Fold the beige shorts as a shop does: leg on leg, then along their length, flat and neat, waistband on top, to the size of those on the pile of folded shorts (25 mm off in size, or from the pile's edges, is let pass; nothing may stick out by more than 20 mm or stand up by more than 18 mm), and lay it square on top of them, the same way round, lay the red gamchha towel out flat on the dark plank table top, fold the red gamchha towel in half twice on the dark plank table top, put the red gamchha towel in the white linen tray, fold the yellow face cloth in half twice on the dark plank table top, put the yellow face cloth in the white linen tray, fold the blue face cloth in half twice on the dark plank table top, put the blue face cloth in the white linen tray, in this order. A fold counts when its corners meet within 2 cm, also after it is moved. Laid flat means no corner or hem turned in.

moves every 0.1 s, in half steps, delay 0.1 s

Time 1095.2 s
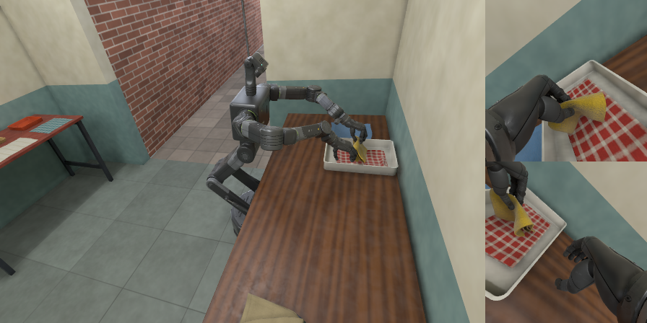C535 R604710529510600502598491483053t515513624i521581626m504581625r487581621l472583609e511644490 L640717572518596479411525537006t515468626i522447626m504445626r488448621l473451610e594676670

hold
L499498503
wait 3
L491500505501500496500e501496502
L482504508500500494500e501500508
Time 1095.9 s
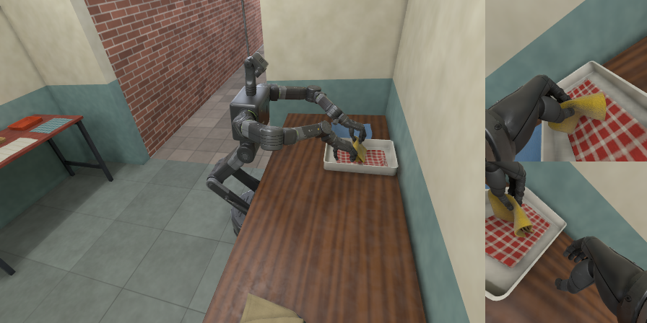C535 R604710529510600502598491483053t515513624i521581626m504581625r487581621l472583609e511644490 L639717573520596478411527537006t515468626i522447626m504445627r488448621l473451610e593677671

L470506512497498490500
L463510514496498487500
L458514514496498487500
L458516514498500486500
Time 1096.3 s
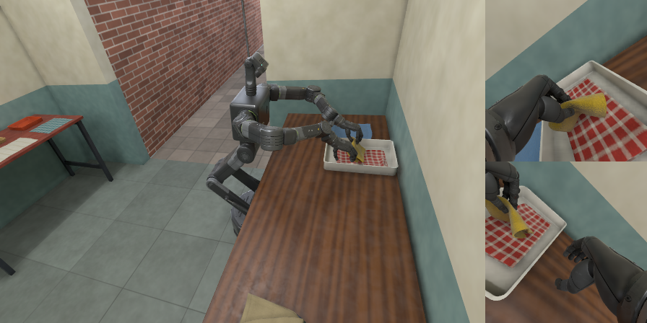C535 R604710529510600502598491483053t515513624i521581626m504581625r487581621l472583609e511644490 L634718574526594477413533536006t515468626i522447626m504445627r488448621l473451610e593679674

L460518513498500488500
L460520513498500488500
L463524514499498490500e494520508
L464524514499498490500
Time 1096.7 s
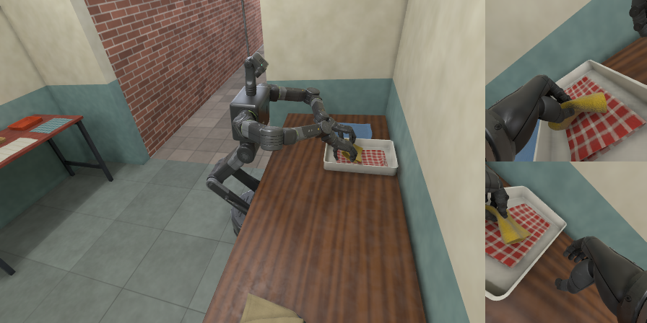C535 R604710529510600502598491483053t515513624i521581626m504581625r487581621l472583609e511644490 L627722576534591476416541535006t515468626i522447627m504445627r488448621l473451610e592684677

L466526511501500489500
L468530510501500491500
L470530510501500491500
L471532509501500491500
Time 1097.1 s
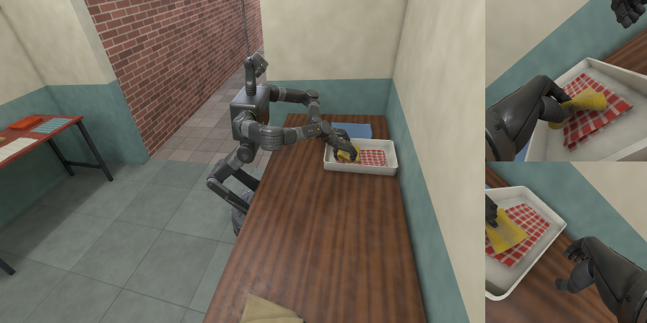C535 R604710529510600502598491483053t515513624i521581626m504581625r487581621l472583609e511644490 L621727578540588476418546535006t515467626i522447627m504445627r488448621l473451610e590688678

L478526509
L483518507501500496500
L491510505
Le501496497
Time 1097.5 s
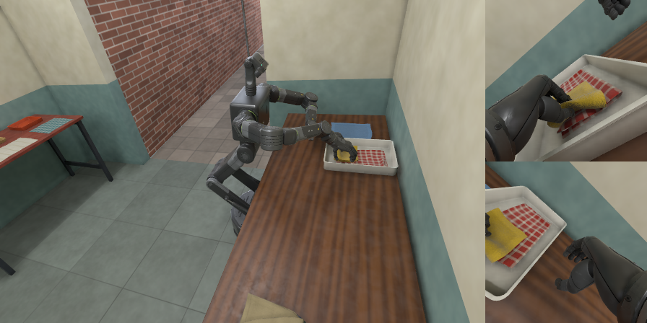C535 R604710529510600502598491483053t515513624i521581626m504581625r487581621l472583609e511644490 L616733580544587477420549535006t515468626i522447627m504445627r488448621l473451610e589693678

hold
hold
hold
L497494503499500496500
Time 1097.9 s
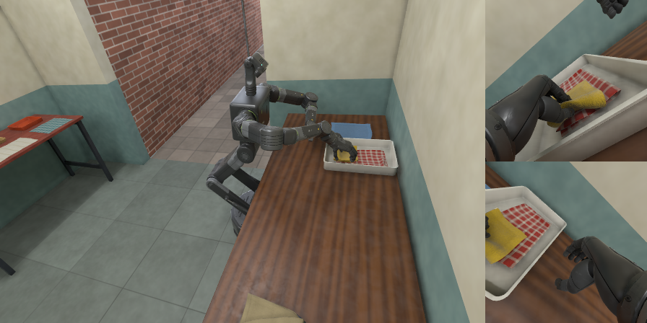C535 R604710529510600502598491483053t515513624i521581626m504581625r487581621l472583609e511644490 L616733580544587477421550535006t515468626i522447627m504445627r488448621l473451610e589692678

L495490504498500492500
L491488505497500490500
L491486505494502489500
L491484505494500487500
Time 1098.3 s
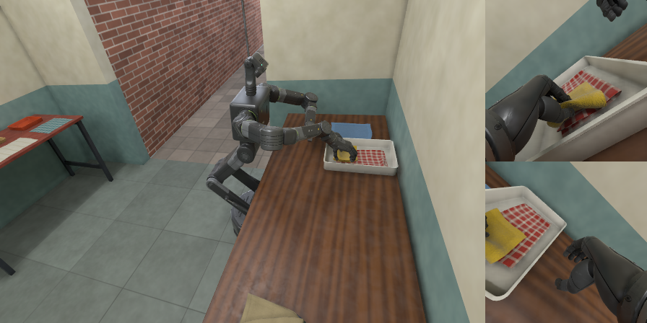C535 R604710529510600502598491483053t515513624i521581626m504581625r487581621l472583609e511644490 L615732580547585476423553535006t515467626i522447627m504445627r488448621l473451610e589693678

L491484505493500485500
L490486503493500485500
L491490505494500487500
L493490504494500487500
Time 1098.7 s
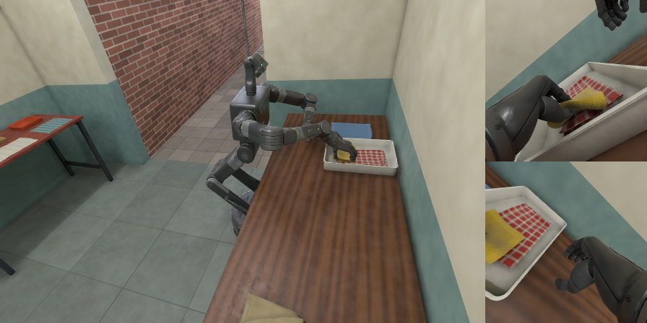C535 R604710529510600502598491483053t515513624i521581626m504581625r487581621l472583609e511644490 L614729581555579472428561532006t515467626i522446627m504445627r488448621l473451610e588694679

L493490504494500487500
L494492502494500489500
L497494503497500490500
hold
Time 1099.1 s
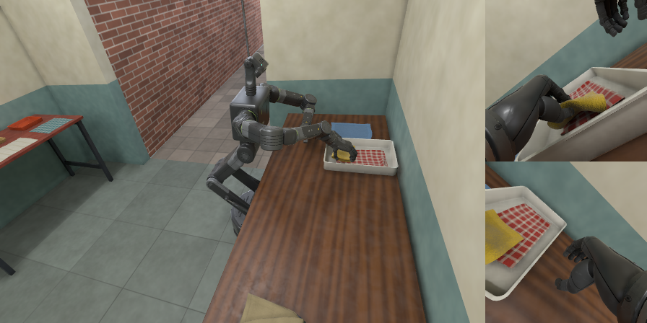C535 R604710529510600502598491483053t515513624i521581626m504581625r487581621l472583609e511644490 L613728581561573469433568530006t515467626i522446627m504445627r488448621l473451610e587696679

L499498503
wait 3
Lt501486496r500499500
Lt500489497i499505498m500503498r499498500l500496500
Lt500494498i499499499m500500498r499497500l500493500
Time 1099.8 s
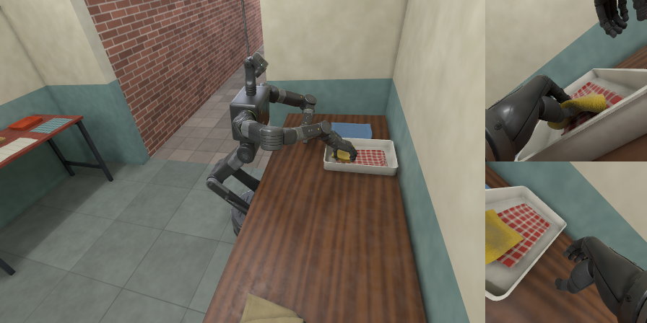C535 R604710529510600502598491483053t515513624i521581626m504581625r487581621l472583609e511644490 L613728581562572469435570530006t515467626i522446627m504445627r488448621l473451610e587697679

Lt500495499i499498499r500497500
Lt500493499i500497499l500495500
Lt501492498i500496498l500497500
Lt501495498i500495496m500499499r500497500l500495500
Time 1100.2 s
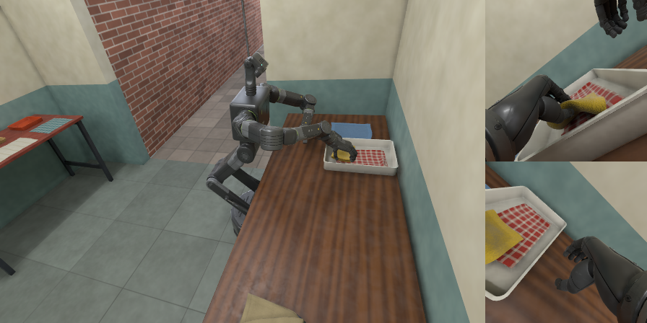C535 R604710529510600502598491483053t515513624i521581626m504581625r487581621l472583609e511644490 L613728581562572469435570530009t514467626i521443627m504443626r488444621l473444609e587697679

Lt501496498i500496497
Li500498498
Lt500496499i500495500r500501500l500501500
Lt500493498i500499500m500502499l500502500
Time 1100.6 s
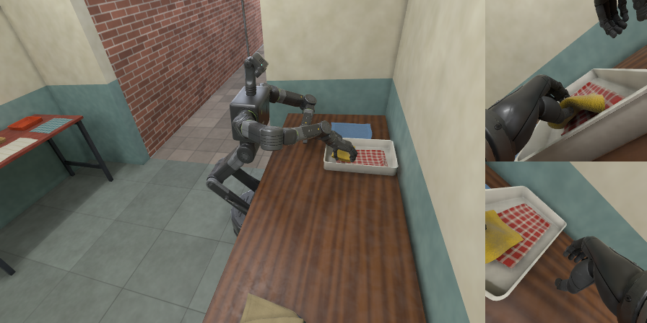C535 R604710529510600502598491483053t515513624i521581626m504581625r487581621l472583609e511644490 L613728581562572469435570530010t516465624i521437624m504441625r488441621l473439609e587697679

Lt500490497i500503500m500503499
Lt500492497i500504500
Lt500498499i500503501m500501500r500498500l500498500
Lt500505500i500500501m500497500r500495500l500495500
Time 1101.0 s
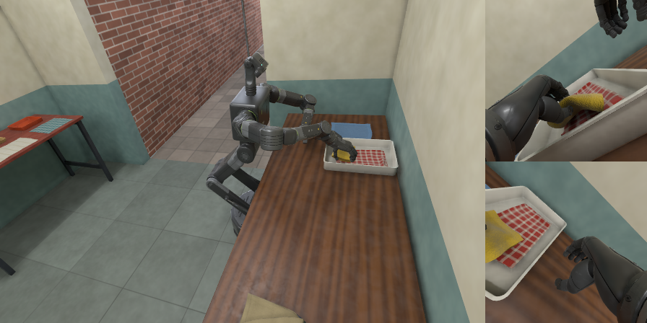C535 R604710529510600502598491483053t515513624i521581626m504581625r487581621l472583609e511644490 L613728581562572469435570530009t515463624i521437624m504440625r488443621l473441609e587697679

Lt500506501r500494500l500494500
Lt499506501m500497500
hold
Lt500501500
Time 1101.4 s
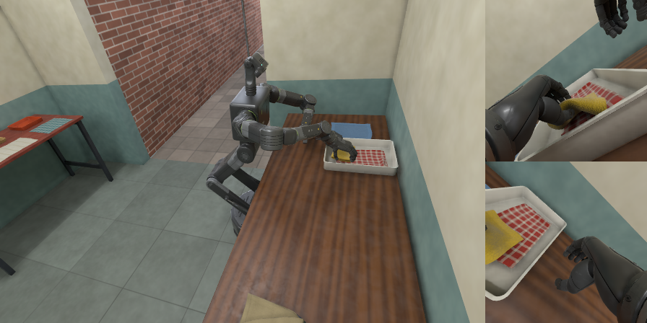C535 R604710529510600502598491483053t515513624i521581626m504581625r487581621l472583609e511644490 L613728581562572469435570530018t515470625i521437625m504437625r488437621l473435609e587697679

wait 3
Lt500496499m500501500r500504500l500504500
Lt501492498i500502499m500502499r500505500l500505500
Lt501488497i499504499m500503499
Lt501489497i499505499
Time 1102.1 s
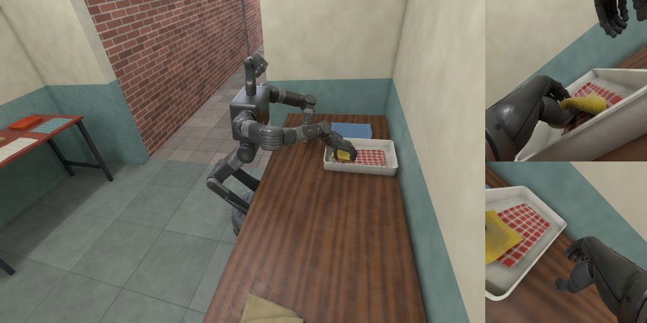C535 R604710529510600502598491483053t515513624i521581626m504581625r487581621l472583609e511644490 L613728581562572469435570530012t515466624i521438625m504438625r488440621l473438610e587697679

Lt501488496i500506499m501503499
Lt501487496i500507498m501504499r500501500l499501500
hold
Lm500504499r500502500l500502500
Lt501487495i500507498
Lm500504499
Lr500501500
hold
Li499508498
Ll500501500
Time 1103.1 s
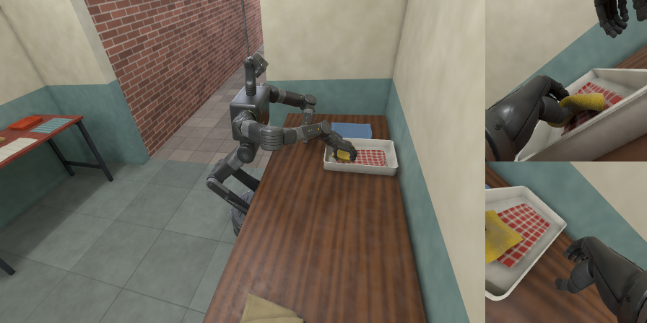C535 R604710529510600502598491483053t515513624i521581626m504581625r487581621l472583609e511644490 L613728581562572469435570530007t516462623i521440625m504440625r488443621l473442609e587697679

Lm500504498r500501500
Lm500505498
Lt501486495
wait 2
L503490501e504490499
L506484500497500499500e506486498
L511474496
L516472497
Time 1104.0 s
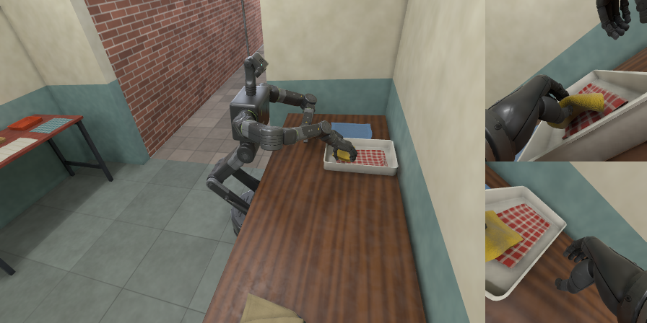C535 R604710529510600502598491483053t515513624i521581626m504581625r487581621l472583609e511644490 L614726581563571468435570529007t516462623i521440625m504440625r488444621l473442609e587695679

L522466495
L523468495
L525470492
L525474494497500499500
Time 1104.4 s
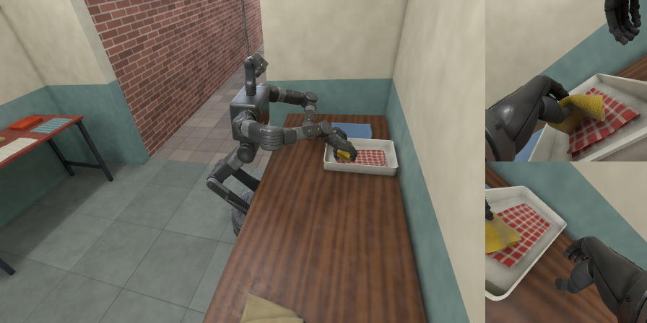C535 R604710529510600502598491483053t515513624i521581626m504581625r487581621l472583609e511644490 L619720579563571468435570529006t516462623i521440625m504440625r488444621l473442609e589692679

L523480493
L518484496
L510490499
L503494501
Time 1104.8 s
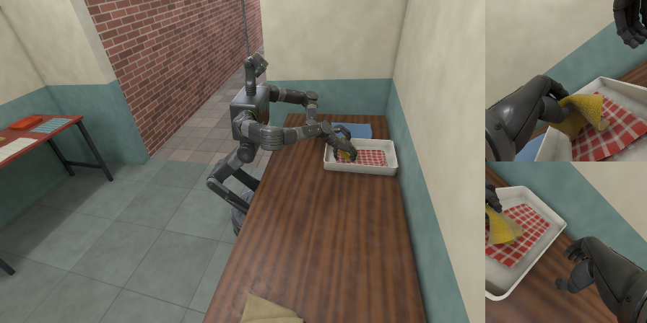C535 R604710529510600502598491483053t515513624i521581626m504581625r487581621l472583609e511644490 L623717578563571468435571528006t516462623i521440625m504440625r488444621l473442609e589690678

Le504492499
L499498503500500500500
hold
hold
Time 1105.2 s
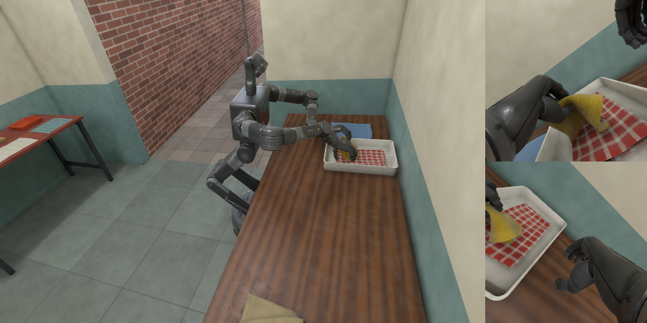C535 R604710529510600502598491483053t515513624i521581626m504581625r487581621l472583609e511644490 L623717578563571468435571528006t516462623i521440625m504440625r488444621l473442609e590689678

hold
hold
hold
R485496492 L500486500502500506500
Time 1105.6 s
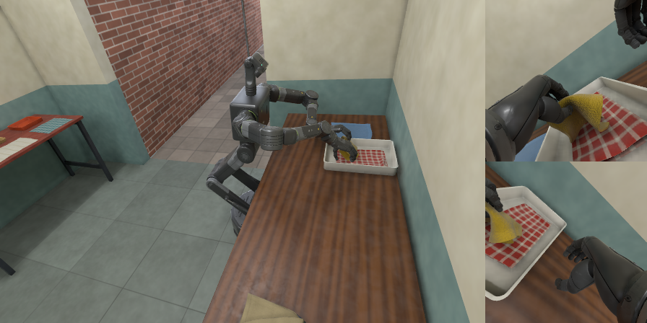C535 R604710529510600502598491483053t515513624i521581626m504581625r487581621l472583609e511644490 L623717578563571468435571528006t516462623i521440625m504440625r488444621l473442609e590689678

R469496481 L502474499505500509500
R447494467 L503456495507500515500
R435494460 L504450492508500518500
R434494458 L501450491509500520500
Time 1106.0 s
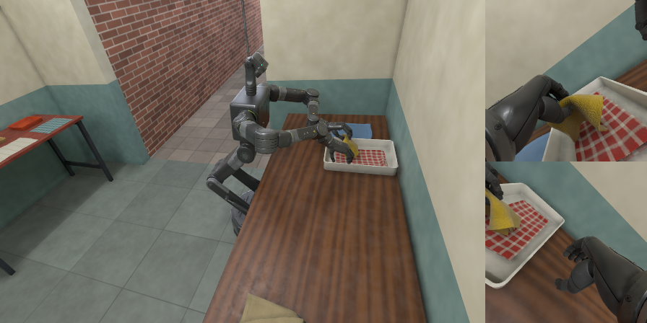C535 R597710524510600502598491483053t515513624i521581626m504581625r487581621l472583609e505645487 L624712577558576470430565531007t516462623i521440625m504440625r488444621l473442609e591686678

R438494459 L501456491510502518500r500501500e511454488
R444496463500500500500 L499462492509506516500
R447494467499502498500 L498464488509512514500
R448496470 L496468487509518514500
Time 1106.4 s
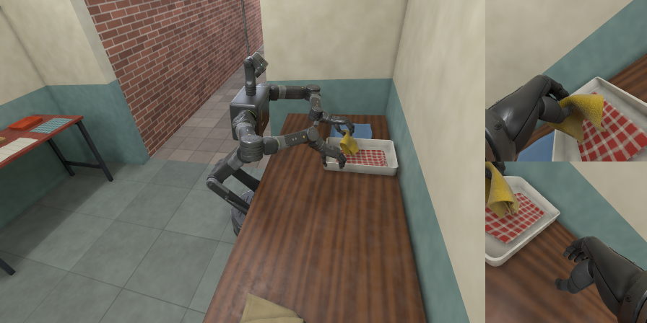C535 R586709516510599502598490483053t515513624i521581626m504581625r487581621l472583609e489649483 L624704575547584474424554537006t516462623i521440625m504440625r488445621l473442609e593677676

R448494470499504498500 L494470483509524514500
R451496472499504498500 L494472481509530514500m500504499
R455494472499504496500 L493474479508534512500
R458494474499504496500 L495476477506536511500
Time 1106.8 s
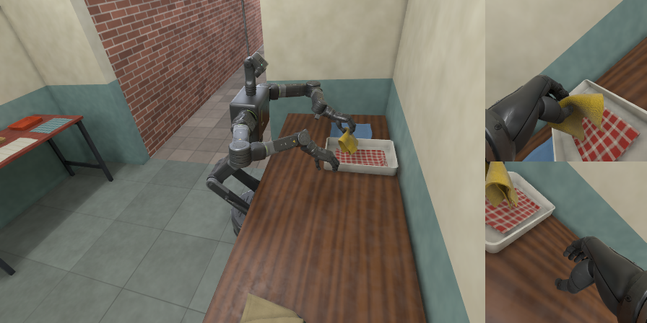C535 R576709510512599502597489480053t515513624i521581626m504581625r487581621l472583609e476654481 L622699571534590473427544553006t516462624i521440625m504441625r488445621l473442609e594671676

R461494477 L494480475505536509500i500508498l500501500e503468501
R466496479499502498500 L492484475504534507500
R469496481499502498500 L492488475504534505500m500504499
R472496484 L491492473501532504500i500508497
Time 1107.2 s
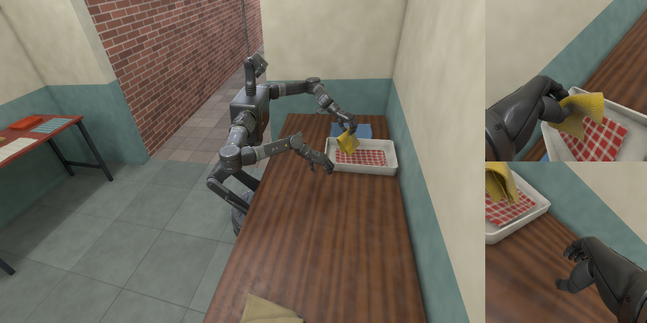C535 R569708505514599501597486478053t515513624i521581626m504581625r487581621l472583609e465659482 L621696565522593470440538570006t517462624i521440625m504441625r488445621l473443609e594665677

R475496487 L491496471501530502500t500485494
R477496487 L488498470500530500500r500501500
R479496488 L488498470502530499500
R479496488 L488498468502530499500
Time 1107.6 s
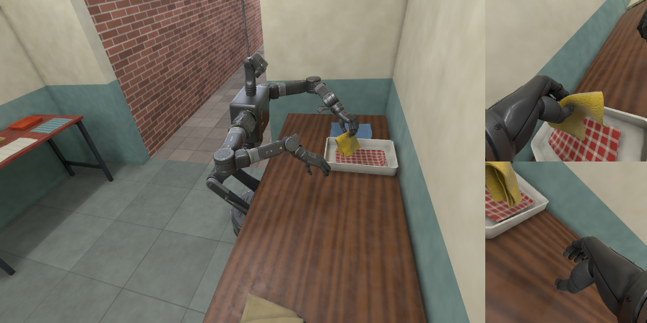C535 R564708502515599501597486478053t515513624i521581626m504581625r487581621l472583609e458663483 L619696559514593467455536582006t517462623i521441625m504441625r488445622l473443609e595663674

R480496490 L487496466501530502500
R480496492 L486496464501530502500e500492466
R482496491 L488496464500530500500
R485496492 L487498460502530499500
